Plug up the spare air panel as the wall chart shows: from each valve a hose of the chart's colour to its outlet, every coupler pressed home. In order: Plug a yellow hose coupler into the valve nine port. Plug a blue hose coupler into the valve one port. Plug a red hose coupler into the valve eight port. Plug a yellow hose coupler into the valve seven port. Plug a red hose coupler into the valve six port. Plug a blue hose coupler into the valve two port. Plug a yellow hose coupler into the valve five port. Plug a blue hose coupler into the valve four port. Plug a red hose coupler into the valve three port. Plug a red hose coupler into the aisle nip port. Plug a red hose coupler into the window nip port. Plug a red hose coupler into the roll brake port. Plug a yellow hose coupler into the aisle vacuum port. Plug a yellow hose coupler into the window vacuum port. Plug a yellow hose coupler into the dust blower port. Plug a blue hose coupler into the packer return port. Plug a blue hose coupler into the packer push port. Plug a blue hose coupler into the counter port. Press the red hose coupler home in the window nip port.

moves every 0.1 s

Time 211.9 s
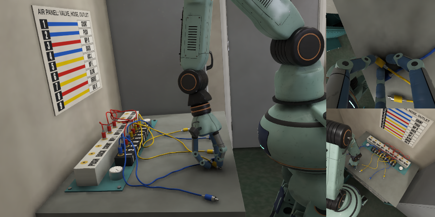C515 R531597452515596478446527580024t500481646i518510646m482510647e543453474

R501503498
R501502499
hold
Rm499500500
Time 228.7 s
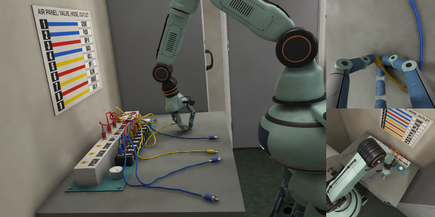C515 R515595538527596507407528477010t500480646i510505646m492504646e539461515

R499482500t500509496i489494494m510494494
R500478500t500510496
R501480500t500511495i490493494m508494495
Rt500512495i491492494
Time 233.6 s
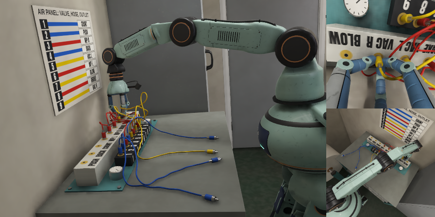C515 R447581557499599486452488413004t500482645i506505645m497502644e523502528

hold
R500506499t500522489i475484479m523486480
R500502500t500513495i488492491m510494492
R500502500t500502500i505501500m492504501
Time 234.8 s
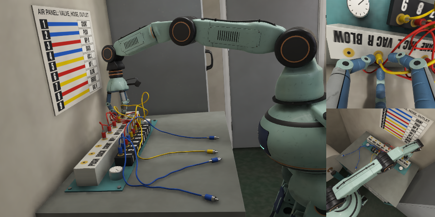C515 R447578558500599485452487413028t500480647i522512647m483510646e523501528

Ri498499500
hold
Ri497499500
Ri497499500
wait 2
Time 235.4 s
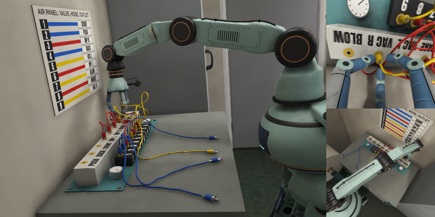C515 R447578558500599485452487413025t500480647i519510647m483510646e523501528

R500488502
R500475504
R501463506
R501456506i499500500
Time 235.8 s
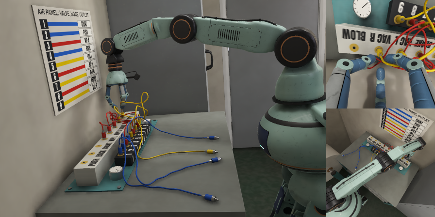C515 R447568559500599486452487413025t500480647i519510647m483510646e524499529

R503454504500501500500
R506461501500503499500
R511475494501504499500
R518490485502506499500
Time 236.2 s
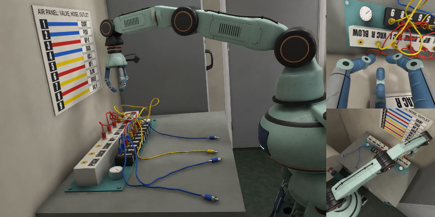C515 R450552559500599486449488415024t500480647i518510647m483510646e527489528

R528500475503511499500
R535505468504517498500
R540509463505522497500
R543512459506525495500
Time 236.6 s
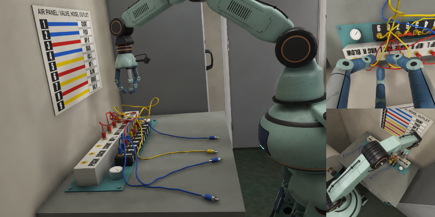C515 R463554546499600492429494430024t500480647i517510647m483510646e538463517

R543514459505527494500
R543515459505527494500
R543516459504527493500
R542517459503527493500
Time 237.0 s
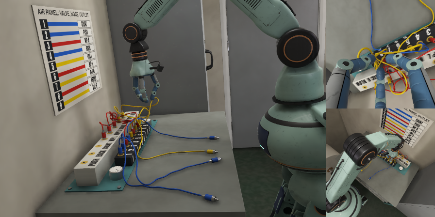C515 R482560527506600499407505464024t500480647i517510647m483510646e547451506

R542518460503527493500
R540518462502527492500
R541520461501528492500
R540522461500527492500
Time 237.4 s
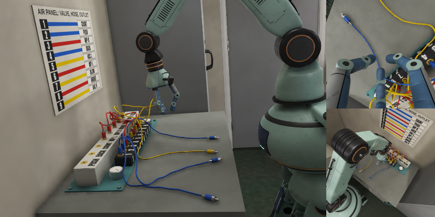C515 R500569509516599498401516505024t500480647i517510647m483510646e551446499

R539524463499525492500
R538526465499523493500
R533525469499517495500
R528523473499511497500
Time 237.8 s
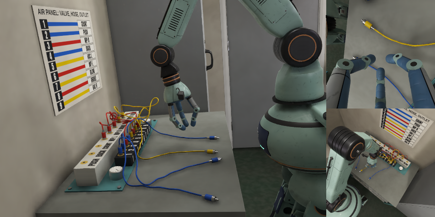C515 R516580493524597491411526537024t500480647i517510647m483510646e549447494

R521520480499506498500
R515516486499503499500
R508509493
hold
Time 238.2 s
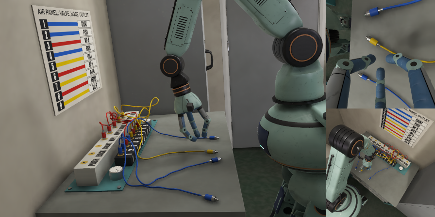C515 R523587486525596488413527542024t500480647i517510647m483510646e546449492

hold
hold
R505505495
R510510489500499500500
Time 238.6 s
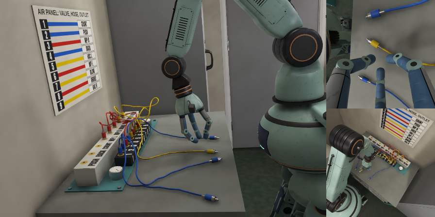C515 R524588485525596488413527542024t500480647i517510647m483510646e546449492

R512512487
R511511488500499500500
R509511491
R506512493
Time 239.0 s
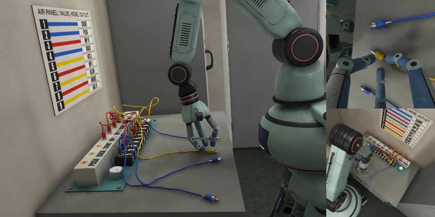C515 R529594480525596489413528541024t500480647i517510647m483510646e543452488

R504510496
R503506498499500500500
R503504499
R503503499
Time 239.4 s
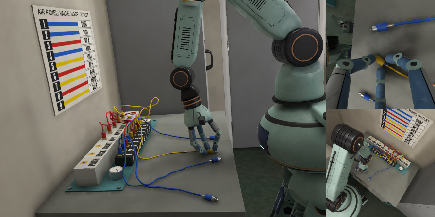C515 R530596479525596488413528540024t500480646i517510647m483510646e541454488

R503503498
R504503498t500499500
hold
Rt500498501
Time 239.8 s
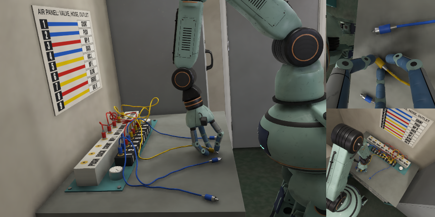C515 R531597478525596488413528540024t500480646i517510647m483510646e541454487

R500502500
Rt500499501
hold
hold
Ri495497500m504498500
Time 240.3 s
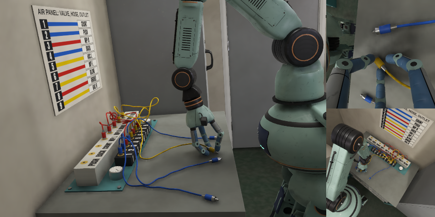C515 R531597478525596488413528540025t500479647i517510647m483510646e541454487

hold
Ri495497500m504498500
Ri495497500m504498500
Ri495497500m504498500
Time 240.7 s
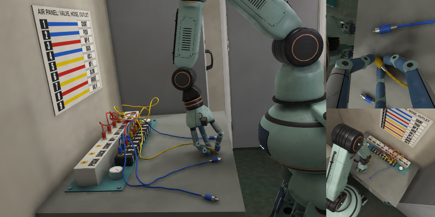C515 R531597478525596488413528540018t500479647i512507647m487508646e541454487

Ri495497499m504497500
R499500500i499499499m504497500
R500497500t500506498i492496496m506496497
R500492500t500508497i490495494m508496495
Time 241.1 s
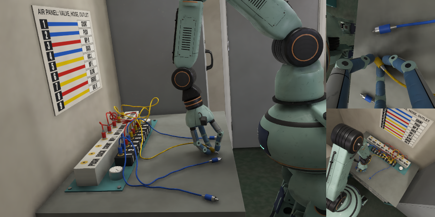C515 R531596478525596488413528540015t500479647i511506647m489506647e541453487

R500486500t500509497i488494494m509496495
R500482500t500508497i489494494m509496495
R500478500t500508497m510495495
R500481500t500509496i489493494m511494494
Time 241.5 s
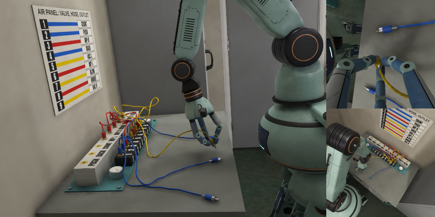C515 R531588478525596488413528540009t500482646i507505646m491505646e548448488

R500490500i489493493m512494493
Rt500510495i487492492m512493492
Rt500511495m513493492
Rt500512494i486491491m514492491
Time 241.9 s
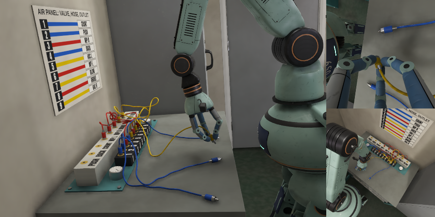C515 R531586478525596488413528540008t500482646i507504646m491505645e550446488

R499499501t500513494i485490490m515492490
R495492506i484490489m516491489
R489482512501498501500t500514493i483489488m517490488
R482474519501495502500t500515492i482489487m517490488
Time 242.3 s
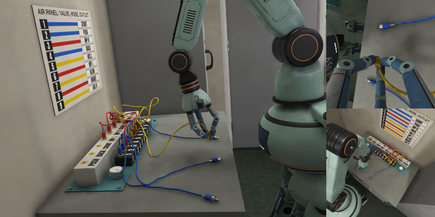C515 R529582481525596489412527539008t500482646i507504646m492505645e553444489

R477468525501491504500i483489488
R472466530501486506500t500514493i484490489m516491489
R468465534502481508500
R465468538502479509500m515491490
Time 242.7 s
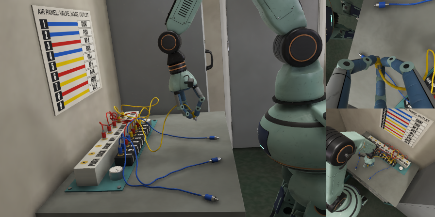C515 R517567494517598494404518521007t500482646i507504646m492505645e562439493

R464472540501478509500i485490490
R462477542500478509500
R461480544499478510500t500513494
R461484544498478510500m514491491
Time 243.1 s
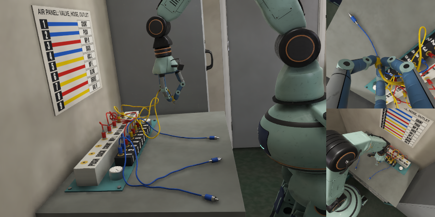C515 R501556514504600498401504488007t500482646i507504646m492505645e563439498

R460487545497478510500
R459492546497478509500
R458495547496478509500
R458498546496481508500
